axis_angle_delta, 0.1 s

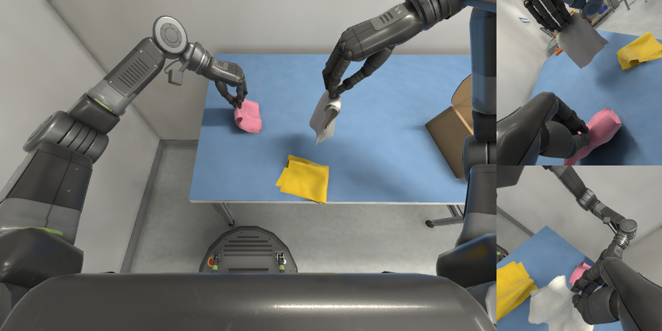R 443 -195 1004, 0 5 -100, 0 100 5, 0, tips 16 49 120, 23 60 126, 4 54 123, -12 51 122, -27 53 109. L 545 32 875, 0 -22 -98, 0 98 -22, 0, tips 16 -39 125, 22 -51 126, 4 -46 125, -13 -47 121, -27 -49 109. Base. Head 0 54. Camera 141 -1 1249, 45 0 -89, 0 -100 0

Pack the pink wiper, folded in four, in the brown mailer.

right position: 0.0 0.0 0.0; gripper: 0.0; thumb: 0.4 2.9 -1.8; index: -0.3 -2.6 -1.2; middle: 0.1 -0.8 -0.4; ring: 0.0 0.0 0.0; little: 0.0 0.1 0.0
left position: 0.0 -1.1 1.7; rotation: 1.00 0.02 0.00 2.5; thumb: 0.6 -4.4 -2.6; index: -0.4 2.6 -1.4; middle: 0.2 1.1 -0.7; ring: 0.0 0.0 0.0; little: 0.0 -0.1 0.0
base: 0.0 0.0 0.0
head: 0.0 -0.1
